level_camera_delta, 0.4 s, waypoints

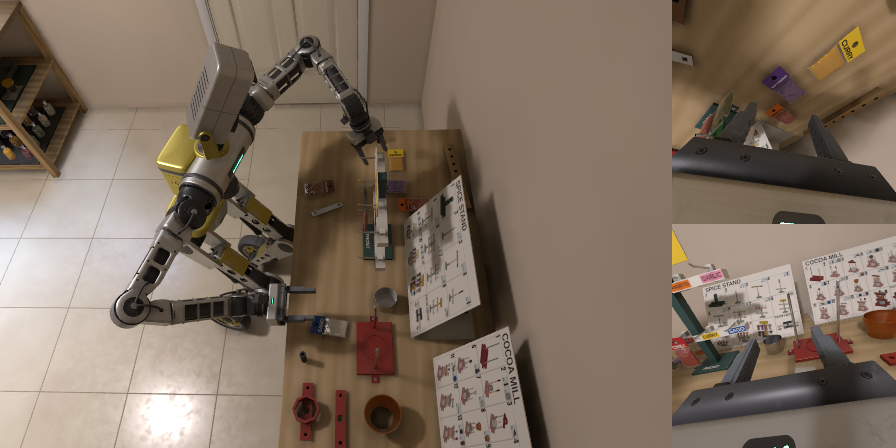R -116 1252 540, 100 0 -1, -1 0 -100, 72. L 89 1249 1091, 36 92 -18, 81 -21 54, 72. Base. Camera 1402, -3 84 54, 100 4 0

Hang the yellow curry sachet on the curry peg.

R500500500 L572572570505552522500 B500500500
